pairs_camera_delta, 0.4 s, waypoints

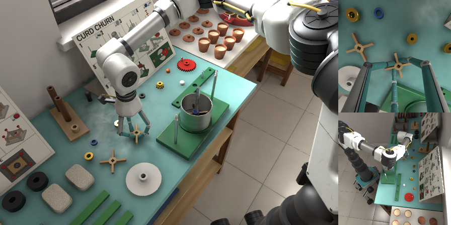R -125 81 895, 0 65 76, 63 -59 50, 15, tips 0 -3 198, 17 9 199, -17 8 199. Base. Camera 1556, 0 -65 -76

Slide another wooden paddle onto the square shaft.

position x=+68 y=-62 z=-56 rotation rx=+0.0 ry=+0.3 rz=-0.2 grip=-15 thumb thumb_x=+0 thumb_y=+4 thumb_z=-1 index index_x=-9 index_y=-2 index_z=-2 middle middle_x=+10 middle_y=-3 middle_z=-3 | base forward=+0 left=+0 turn_left=+0.1
